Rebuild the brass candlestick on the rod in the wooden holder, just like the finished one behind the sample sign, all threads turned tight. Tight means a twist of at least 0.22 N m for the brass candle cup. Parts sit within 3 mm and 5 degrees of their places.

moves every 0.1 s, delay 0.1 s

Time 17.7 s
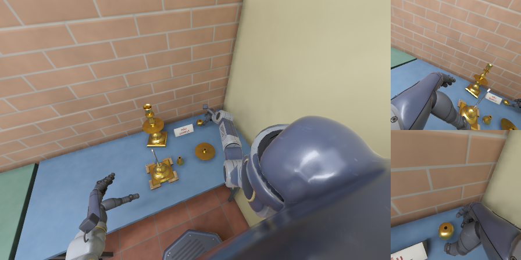C550 R513683419448584517530500595042t515508625i515588625m506544574r490541566l479539559e536630309 L439634298543555572583506445096t515512623i521394624m504394625r487393622l472396602e462628174

R490516502t500502500r500500499
R493511501t501513499i501487499m500500498r500500498l500501499
R497505500t500502500i500497500m500500501r500499500l501500500
Ri500502500m500500501l500500501
Rt500495500r500500501
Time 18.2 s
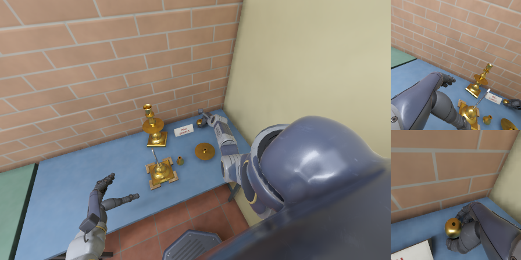C550 R509690420448584517531500595029t515516624i515577625m506544573r490540565l479539559e535629311 L439634298543555572583506445096t515512623i521394624m504394625r487393622l472396602e463628174

Ri500503500
Rt500504500i500495500
Rt500506500
R499499499i500495500
Rt500504500i500495500
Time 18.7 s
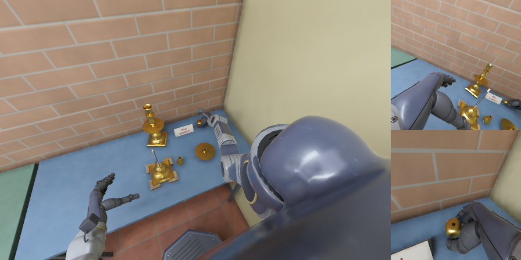C550 R509690421448584517531500595030t515516624i515578625m506544574r490540566l478539560e535629311 L439634298543555572583506445096t515512623i521394624m504394625r487393622l472396602e463628174

Rt500503500i500495500
Rt500499500i500499500
Rt501506499i501493499m500500499r500500499l501500499
Rt501514498i502486498m500500497r500500497l501500497
R500497499t501520496i502480496
R500489499m500500497r500500497l501500497
R500478499500499500500t502521495i502480495m500500497r500500497l501500497
R501464499500496500500m500500497r500500497
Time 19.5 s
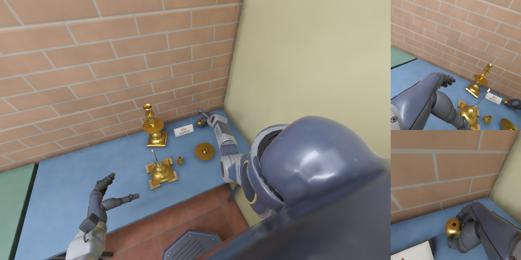C550 R509689420448584517531500595026t514518624i515574625m506544571r490540563l479539557e535629310 L439634298543555571583506445096t515512623i521394624m504394625r487393622l472396602e463628174

R500453498500493500500m500500497r500500497l500500498
R498448495500490500500m500500497r500500497l500500498
R495448491500488500500
R490451484500487500500m500500497r500501498l500501498e507499500
R485455476500487500500e506501497
